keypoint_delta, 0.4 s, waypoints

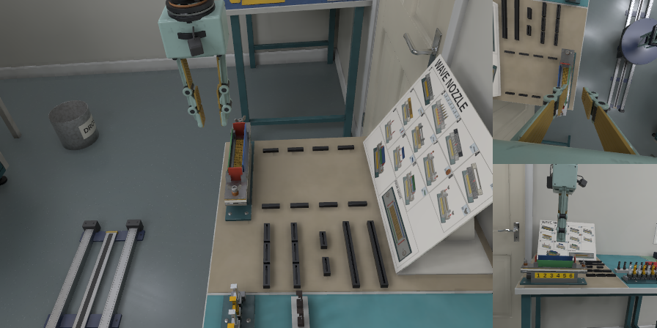R -126 542 770, 1 100 0, -100 1 4, 40. Camera 766, -6 67 74, 100 9 0

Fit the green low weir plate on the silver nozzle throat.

R470458483501501498492499499
